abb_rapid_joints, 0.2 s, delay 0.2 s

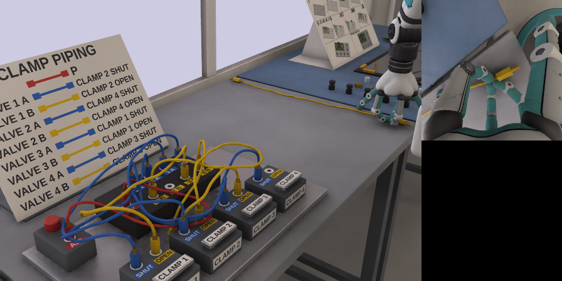R joints 51 53 101 0 26 -141, 390 -403 4, 0 0 -100, 0 100 0, 2, tips 0 -8 132, 103 -33 138, 5 8 132, -6 7 133, -104 -34 136. Torso joints 801. Base. Camera -2 843 558, 57 -69 -45, -77 -64 -1
MoveAbsJ [50.7,52.7,100.9,0.2,26.2,-140.6], vmax, fine, tool0;
g_MoveTo 1.9;
Set_thumb [0.0,-8.4,132.5];
Set_index [102.9,-33.3,137.6];
Set_middle [5.3,7.6,132.1];
Set_ring [-6.0,7.0,132.5];
Set_little [-104.4,-33.9,136.1];
Set_torso [801.5];
Set_base [0.0,0.0,0.0];

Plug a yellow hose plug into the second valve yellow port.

MoveAbsJ [50.7,50.1,102.1,0.1,27.7,-140.5], vmax, fine, tool0;
g_MoveTo 0.0;
Set_thumb [0.0,-3.4,128.5];
Set_index [94.3,-31.1,143.1];
Set_middle [2.2,3.7,129.2];
Set_ring [-3.0,3.1,128.7];
Set_little [-94.4,-30.9,142.6];
